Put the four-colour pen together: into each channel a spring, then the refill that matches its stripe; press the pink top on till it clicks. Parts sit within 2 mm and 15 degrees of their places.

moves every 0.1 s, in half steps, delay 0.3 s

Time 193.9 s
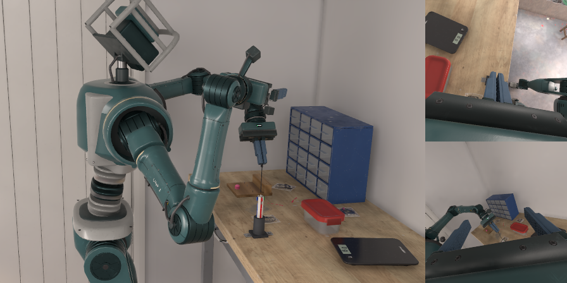C514 R532544558544507589588516455110e492614510 L542614629515581443403501476003e489566722

L500510500
hold
hold
hold
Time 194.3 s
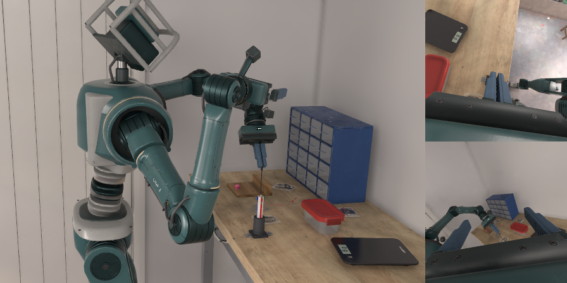C514 R532544558544507589588516455110e492614510 L542617630515581443403502476003e490567722

L500500500
L500502500
L500504500
hold
L500502500
hold
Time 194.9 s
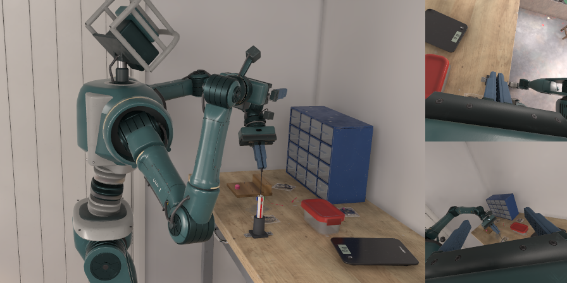C514 R532544558544507589588516455110e492614510 L542617630515581443403502476003e490567722

hold
L498502499
L498504499
L498506499
L500508500
L500508500
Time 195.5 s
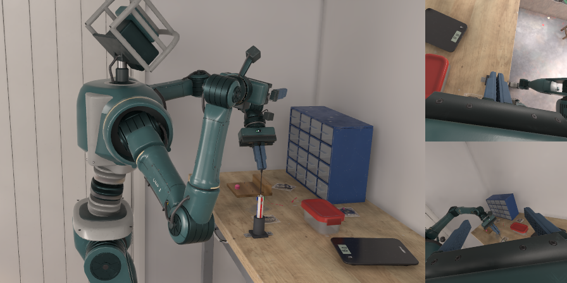C514 R532544558544507589588516455110e492614510 L542618629516581443403502476003e490567722

hold
hold
hold
L500518500
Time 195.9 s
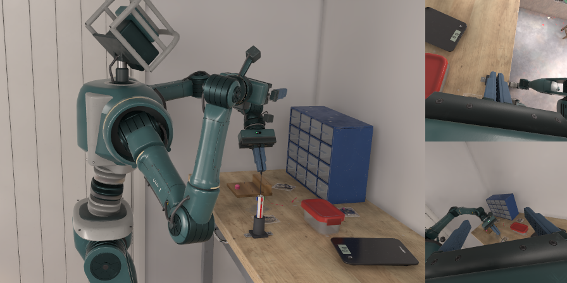C514 R532544558544507589588516455110e492614510 L542619629515581443403501476003e490568722

L500538500
L498554499499498502500
L500558500
L499550502498500499500
L499538502
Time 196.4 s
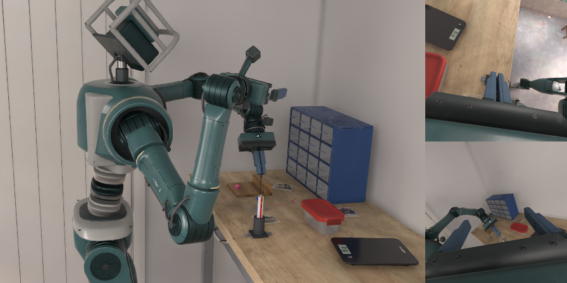C514 R532544558544507589588516455110e492614510 L542625629515581443403501476003e490572722

L499522502
L500512500
hold
hold
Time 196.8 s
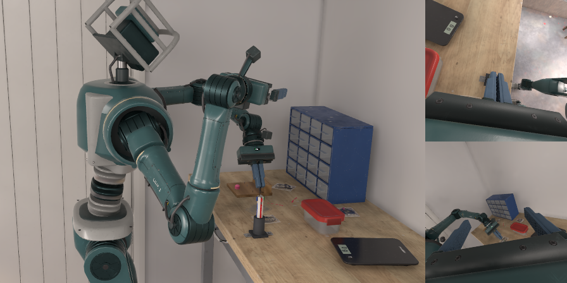C514 R532544558544507589588516455110e492614510 L542634629516580442403501475003e491576722

hold
L500502500
L500506500501498498500
L500510500
L500508500
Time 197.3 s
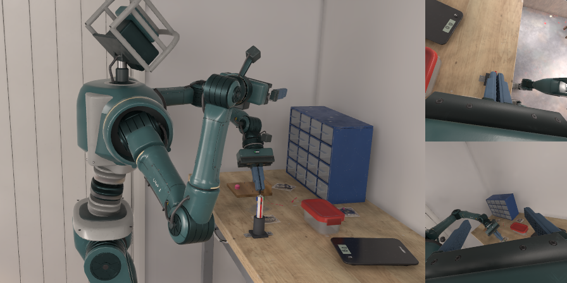C514 R532544558544507589588516455110e492614510 L542635629516580442403501475003e491576722

L500510500
L500510500
L500508500
hold
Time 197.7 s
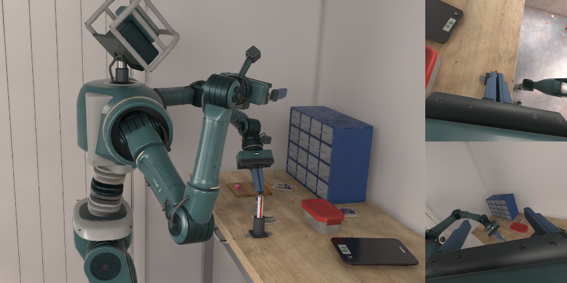C514 R532544558544507589588516455110e492614510 L542637629517580443403502475003e491577721

hold
hold
L500500500500500500513
hold
hold
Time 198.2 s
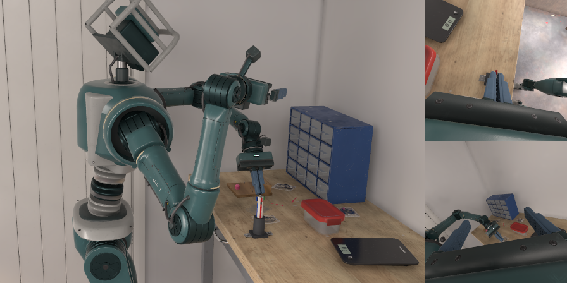C514 R532544558544507589588516455110e492614510 L542638629517580443403502475003e491577721

hold
hold
hold
L497482508500496500514
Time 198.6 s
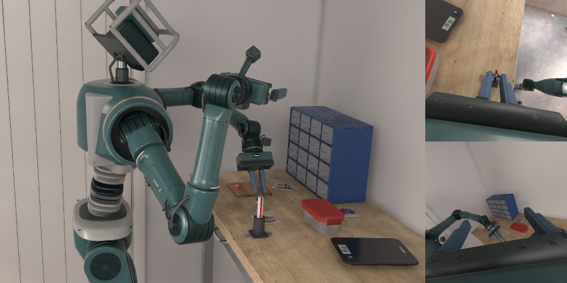C514 R532544558544507589588516455110e492614510 L542638629517580443403502475016e491577721

L495470521500492500500
L491476545502484501500
L485494567502476501500e460468548
L481506591502470501500
L479510602502466501500
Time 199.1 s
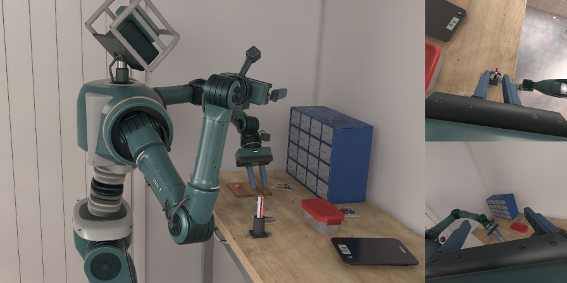C514 R532544558544507589588516455110e492614510 L541634634520580444405502469030e488574725

L476512605502464501500
L475512607502462501500
L475512607501462503500
L478512606502462504500e426500548
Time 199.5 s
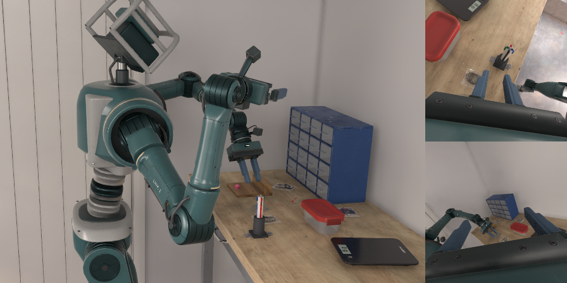C514 R532544558544507589588516455110e492614510 L537636654532581451415502447030e475570738

L476512605503464502500e426500541
L477512608502464501500e422504536
L475514607501464503500
L475512607501464503500
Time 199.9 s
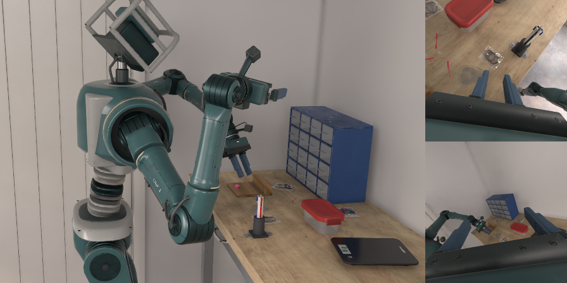C514 R532544558545507589588516455110e492614510 L532638676543582462432501426030e459570749

L476512605501462503500
L475514607501462503500
L475514607502464501500
L478518606503464502500
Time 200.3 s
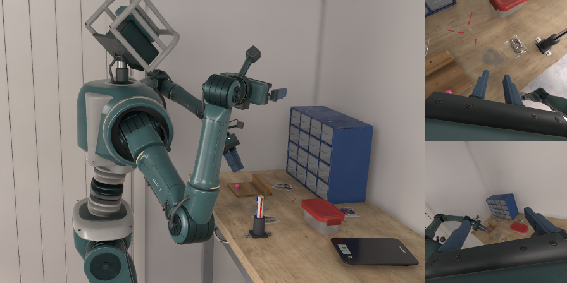C514 R532544558544507589588516455110e492614510 L527640699550583474454500411030e441573755

L484530601501462503500
L495546591501462503500e480508501
L511568566501464503500e526506498
L527578535502468501500
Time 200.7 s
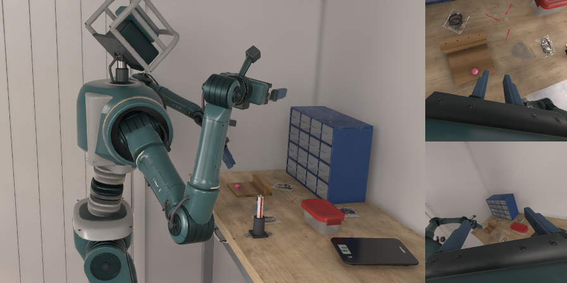C514 R531544558544507589588516455110e492614510 L523644721554583489479500402030e428577757

L527570514502478501500
L520548502
L510524500
hold
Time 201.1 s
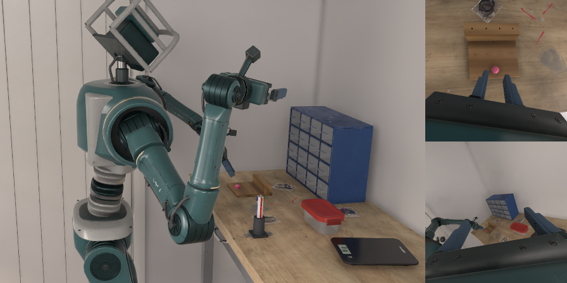C514 R532544558544507589588516455110e492614510 L527659730554584501502500400030e436579757

L501500498
hold
L501502498
L508512498
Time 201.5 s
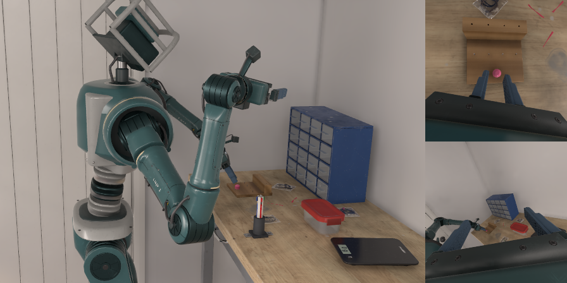C514 R532544558544507589588516455110e492614510 L528662730554584501502500400030e438580756

L517522497
L521526498
L518524498501500498500
L511516498
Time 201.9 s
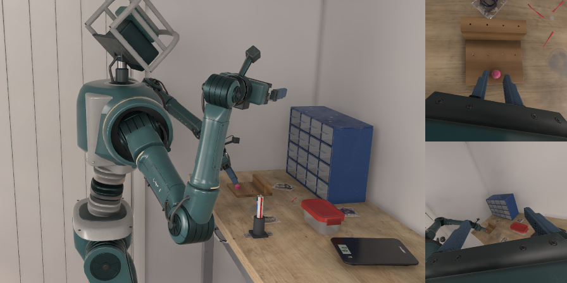C514 R531544558544507589588516455110e492614510 L530665730554584501502500400030e441581756

L506508499
L502502501
hold
L500500500500500500470
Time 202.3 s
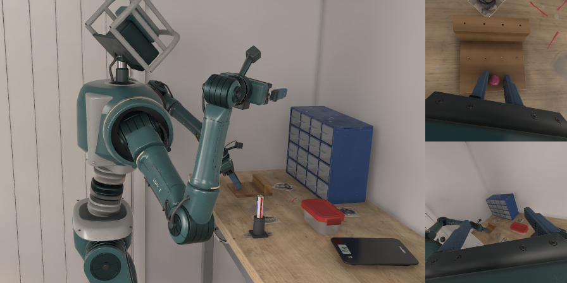C514 R532544558544507589588516455110e492614510 L532668729554584502502500400030e444583755

L500500500
hold
hold
hold
hold
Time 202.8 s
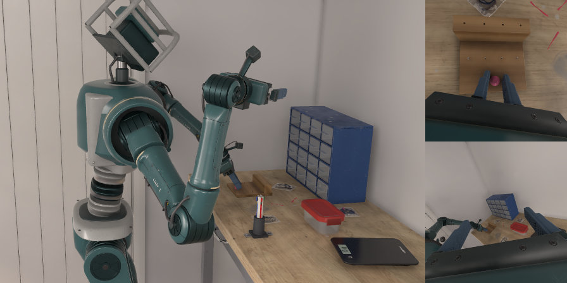C514 R532544558544507589588516455110e492614510 L532668729554584502502500400019e444583755

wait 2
L500476500
L500450500e487474505
L500420500
L501404498499504502500
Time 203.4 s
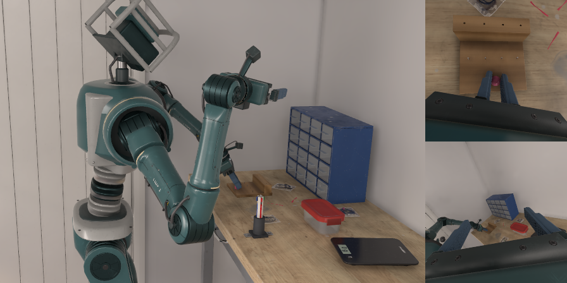C514 R532544558544507589588516455110e492614510 L532667729554584502502500400018e444582755

L502394489499516502500
L504398476499528502500
L506412448499534502500e493472500
L509430424499534502500e515470496
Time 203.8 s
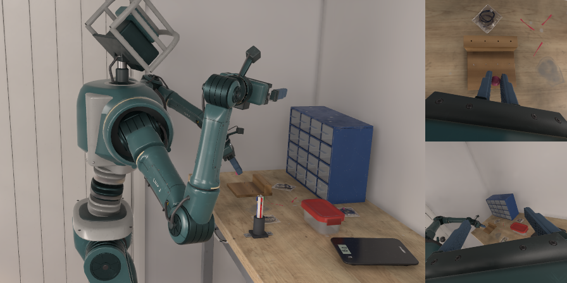C514 R532544558544507589588516455110e492614510 L532648729554584499498500400018e438575756

L511460403500534500500e535476492
L513486393500534500500e552484487
L512498387500534500500e563484483
L511500386499534502500
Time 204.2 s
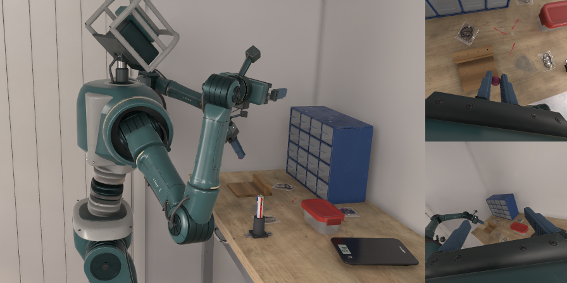C514 R531544558544507589588516455110e492614510 L534633715552584486474500404018e440570755

L511502386499534502500
L509502388498534499500
L509500388498534499500e570492466
L509500388500534500500e576490457
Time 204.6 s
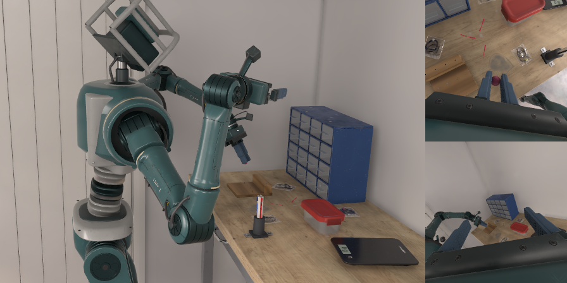C514 R532544558544507589588516455110e492614510 L536633691546585474451500413018e454567751

L511500389500534500500e576490450
L511500389500534500500
L509500388500534500500
L509500388499534502500
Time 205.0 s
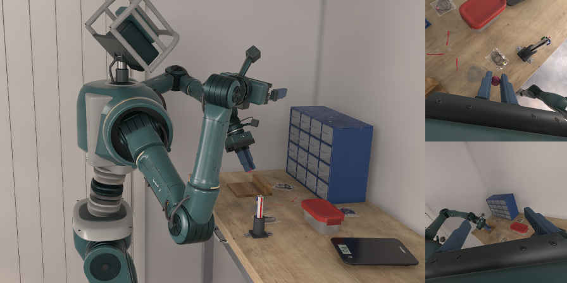C514 R532544558545507589588516455110e492614510 L538633667538585464431500428018e470565742

L510500390497532501500
L509502399498530499500
L504508423500522500500
L504510449500512500500
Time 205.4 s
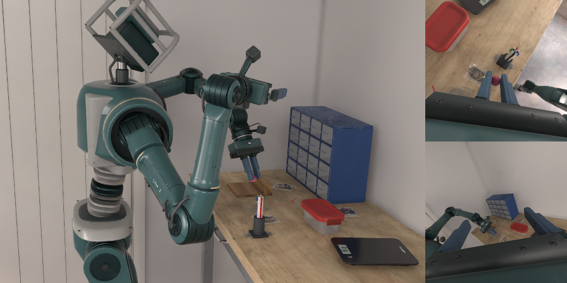C514 R532544558544507589588516455110e492614510 L539633644528585455415499447018e484567729

L503508475e514500480
L502502494498502499500
hold
hold
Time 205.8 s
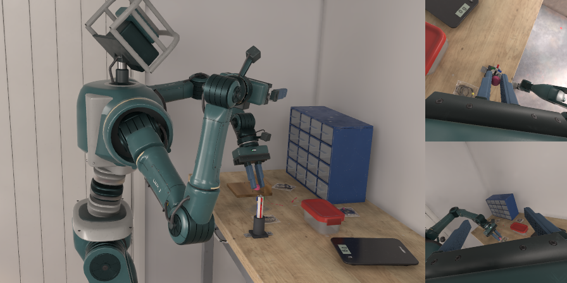C514 R532544558544507589588516455110e492614510 L540635632523585452410499456018e491569720

L506504487504500498500
L513506475505500496500
L514506473
L510504482501500498500
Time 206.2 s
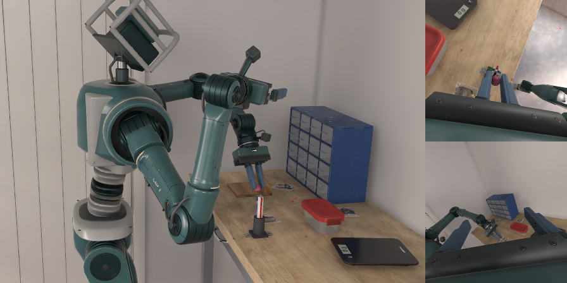C514 R531544558544507589588516455110e492614510 L541635631523585452410500456018e491569720

L506502492
hold
hold
hold
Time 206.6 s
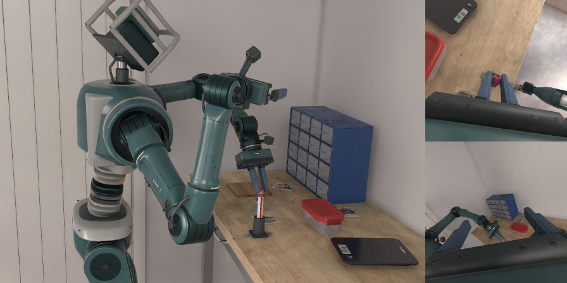C514 R532544558544507589588516455110e492614510 L543636627524585454410502457018e494569715

hold
L500502500
L500504500
L500506500
L500508500
L500508500
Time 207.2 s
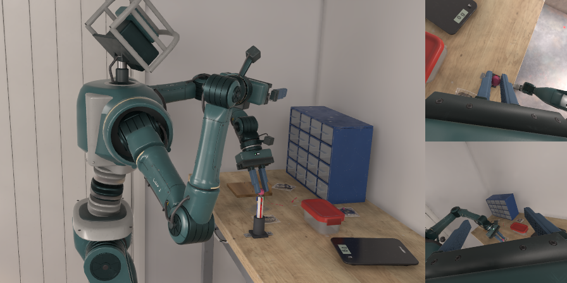C514 R532544558544507589588516455110e492614510 L543636627524585454410502457018e494569715

L500506500
hold
hold
hold
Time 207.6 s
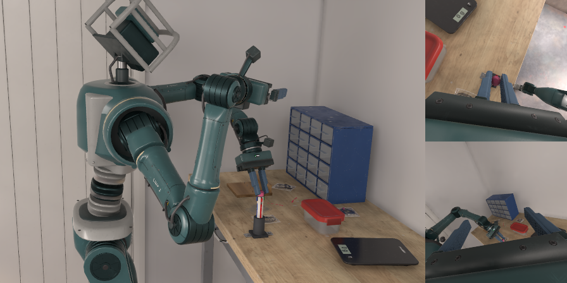C514 R532544558544507589588516455110e492614510 L543638627524585454410502457018e494570715

L500502500
L500506500
L499510502
L499512502
L499516502
L499518502
L499520502
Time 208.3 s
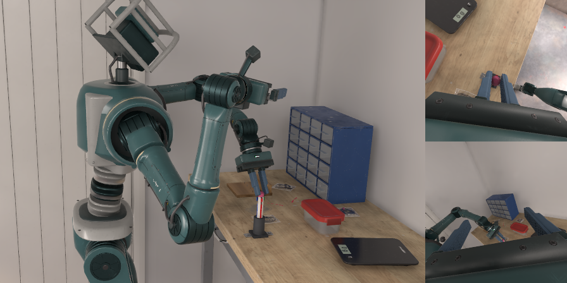C514 R531544558544507589588516455110e492614510 L543638627525585453410503457018e494570715

hold
hold
L499508502
L499498502
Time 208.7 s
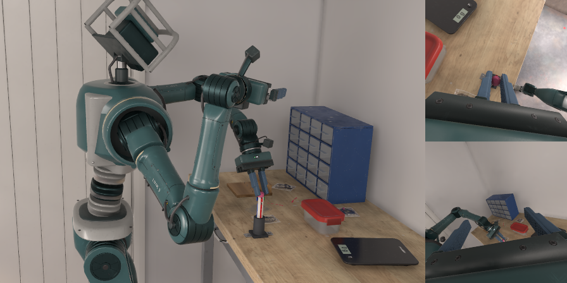C514 R531544558544507589588516455110e492614510 L543638627525584453410503457018e494571715

L500494500
L500490500
hold
hold
hold
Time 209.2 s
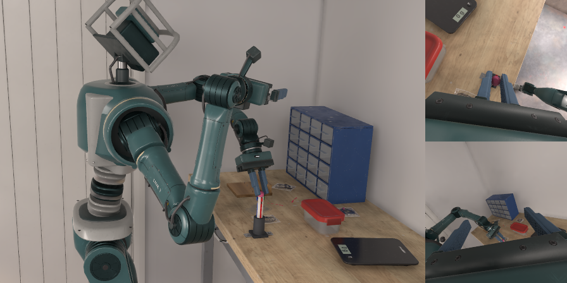C514 R532544558544507589588516455110e492614510 L543637627524585454410502457018e494570715

L499504502
L499508502
hold
L500504500500500500514
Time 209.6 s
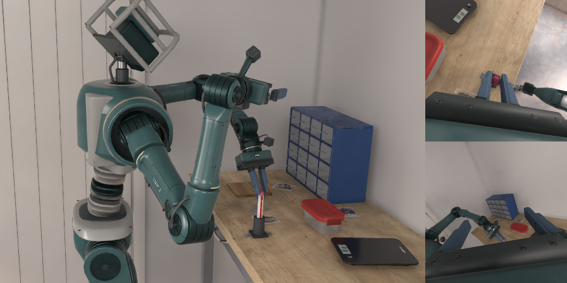C514 R532544558544507589588516455110e492614510 L543637627525585454410502457018e494570715

hold
hold
hold
L499496502500500500513
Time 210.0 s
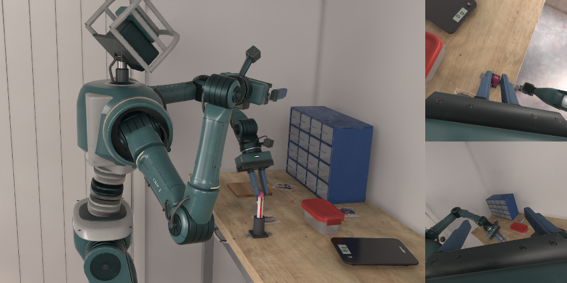C514 R532544558544507589588516455110e492614510 L543638627525585453410502457029e494571715

L496480509
L490460518
L482438529
L472424537
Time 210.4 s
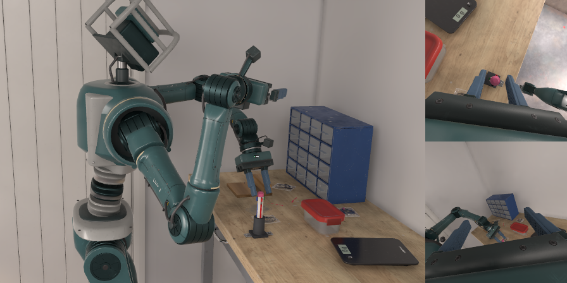C514 R532544558544507589588516455110e492614510 L542637628525585453410502457045e493570716

L456426540e457452545
L438436540
L426452541
L422466536
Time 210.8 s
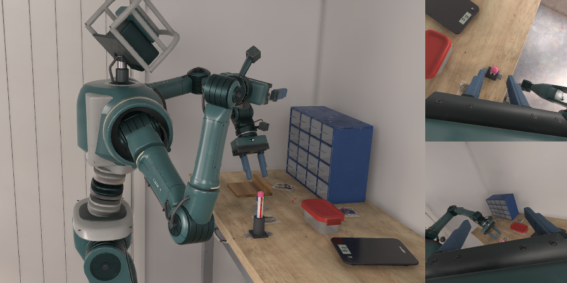C514 R532544558544507589588516455110e492614510 L536622635525585453410503457045e486562724

L436478526
L457486517
L478494507
L493500503
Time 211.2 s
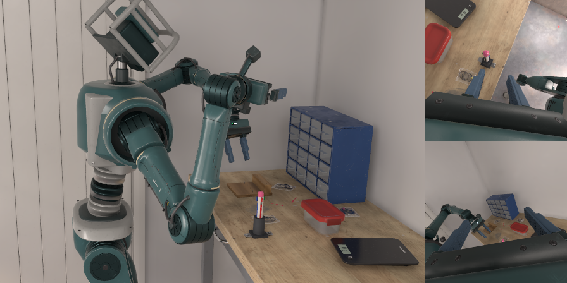C514 R531544558544507589588516455110e492614510 L522614642525585453410503457045e476557734

hold
hold
L500500500
hold
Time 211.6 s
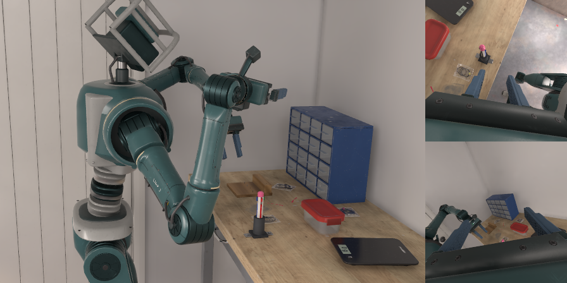C514 R532544558544507589588516455110e492614510 L519614643525585454410503457045e474556736

hold
hold
hold
hold
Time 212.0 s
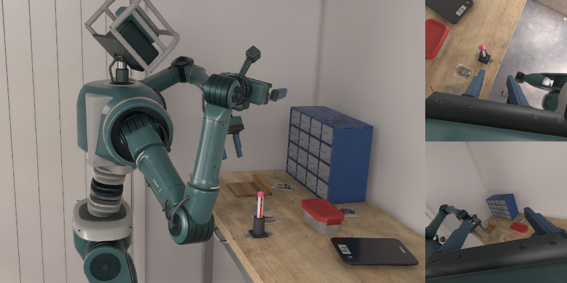C514 R532544558544507589588516455110e492614510 L519614643525585454410503457045e474556736

hold
hold
hold
hold
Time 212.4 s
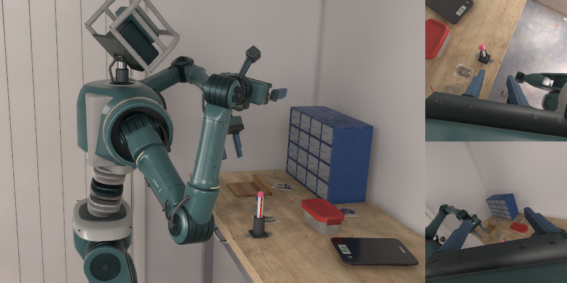C514 R532544558544507589588516455110e492614510 L519614643525585454410503457045e474556736

done
